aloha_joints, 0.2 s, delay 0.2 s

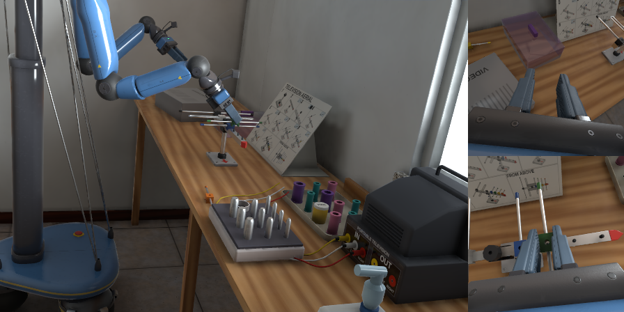R joints 29 8 109 19 -79 154, 569 -408 192, 67 -1 -74, -1 -100 1, 21. L joints 20 -2 132 42 -91 141, 504 210 285, 67 -47 -57, -58 -82 0, 34. Torso joints 736. Base. Camera 1 -1998 610, 32 89 -31, 95 -30 12
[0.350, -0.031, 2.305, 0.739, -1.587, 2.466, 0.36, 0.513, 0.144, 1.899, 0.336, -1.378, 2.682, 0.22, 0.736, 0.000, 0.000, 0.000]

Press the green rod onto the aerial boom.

[0.350, -0.031, 2.305, 0.738, -1.586, 2.467, 0.36, 0.506, 0.145, 1.870, 0.334, -1.360, 2.672, 0.00, 0.736, 0.000, 0.000, 0.000]
